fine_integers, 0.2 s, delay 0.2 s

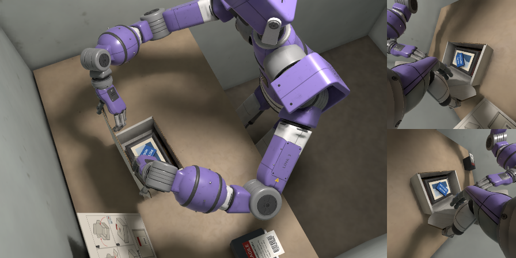R 575 -101 990, 47 5 -88, -48 85 -21, 65, tips 14 7 124, 21 86 126, 4 86 125, -11 88 122. L 547 152 991, 47 5 -88, 29 93 21, 65, tips 14 -6 124, 21 -86 125, 4 -86 125, -12 -88 122. Base. Camera 548 552 2092, -18 -41 -90, -91 41 0
57478,-10081,99036,-7311,25481,-1207,6452,1404,664,12422,2072,8591,12565,420,8641,12548,-1145,8768,12175,54741,15206,99062,4601,26208,1903,6480,1377,-645,12413,2123,-8642,12524,414,-8608,12508,-1157,-8779,12154,0,0,0

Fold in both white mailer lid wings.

55974,-9105,99673,-3495,26247,-163,6375,1543,720,12436,2069,8611,12565,419,8588,12558,-1253,8658,12180,53541,14001,99725,708,26432,878,6325,1535,-828,12409,2146,-8664,12522,416,-8614,12504,-1309,-8591,12150,-11,1,0
